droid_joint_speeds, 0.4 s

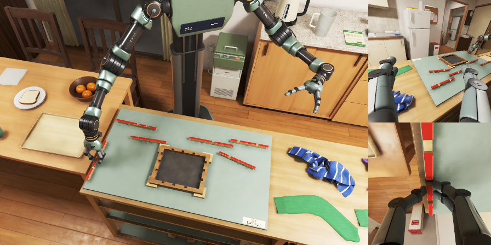R joints 16 45 46 46 -57 -92, 463 -670 33, 24 -14 -96, 49 87 0, 7, tips 0 -12 146, 12 13 147, -12 12 147. L joints 17 40 65 122 -74 -1, 591 347 283, 52 -85 -11, -85 -52 1, 126, tips 0 75 145, 12 -74 147, -12 -74 147. Torso joints 826. Base. Camera 1277 -453 1290, -58 18 -80, 30 96 0

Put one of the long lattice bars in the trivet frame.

[-0.15, 0.12, 0.30, 0.07, -0.13, 0.17, 1.00, 0.000, 0.026, -0.019, 0.000, -0.024, -0.011, 0.000, -0.022, -0.011, 0.00, 0.00, 0.00, 0.01, 0.00, -0.01, 0.00, 0.000, 0.000, 0.000, 0.000, 0.000, 0.000, 0.000, 0.000, 0.000, 0.000, 0.000, 0.000, 0.000]
